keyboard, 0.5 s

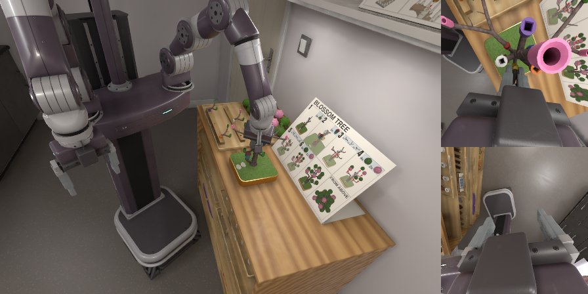R -283 433 373, 0 100 0, -71 0 -70, 94. L 168 537 646, 10 94 33, 95 1 -33, 13. Base. Camera 701, 4 65 76, 100 -6 0

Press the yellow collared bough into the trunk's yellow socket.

L> f1 z10
